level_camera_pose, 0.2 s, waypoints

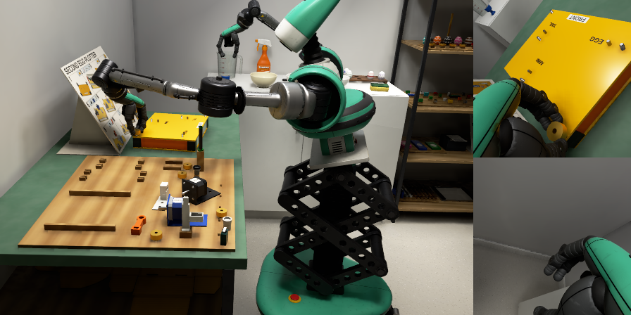R -25 326 1970, 0 100 0, -92 0 38, 40, tips 15 19 125, 23 74 126, 6 74 125, -10 40 66, -22 39 60. L -303 466 1338, 0 100 0, -42 0 -91, 17, tips 16 -31 124, 24 -63 125, 6 -63 124, -10 -43 56, -22 -42 51. Base. Camera 1378, 1 38 92, 100 -3 0
R494581743500600500408500538040t500500500i500500500m500500500r500500500l500500500 L424617584500600500458500409017t500500500i500500500m500500500r500500500l500500500 B500500500

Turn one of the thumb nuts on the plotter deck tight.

R494582743500600500408500538040r499500500 L424617585500600500460500408003t500499500i500501500m500501500r500501500
